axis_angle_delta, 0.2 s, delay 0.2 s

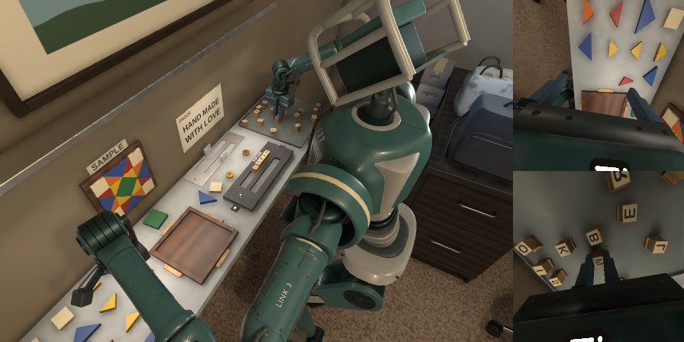R 423 -349 29, 1 0 -100, -99 16 -1, 17. L 335 484 164, 1 0 -100, 99 -16 1, 110. Base. Camera -19 585 802, 35 -59 -73, -87 -50 -1

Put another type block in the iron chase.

right position: 0.0 0.1 2.6; rotation: -0.02 -0.05 1.00 0.5; gripper: 0.9
left position: 0.0 0.0 0.0
base: 0.0 0.0 0.0
